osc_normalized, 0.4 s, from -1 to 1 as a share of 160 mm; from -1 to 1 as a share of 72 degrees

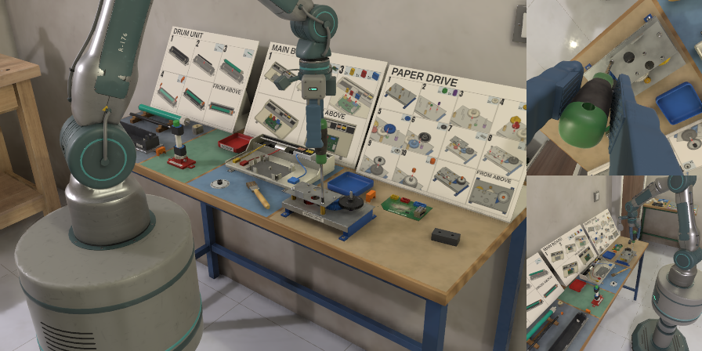R 333 -346 215, -10 -2 -99, 97 20 -10, 31. Base. Camera -819 -651 741, 83 31 -46, 32 -94 -6

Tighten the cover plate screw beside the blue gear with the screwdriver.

[0.040, -0.069, 0.001, 0.003, 0.000, -0.505, 0.60, 0.000, 0.000, 0.000]
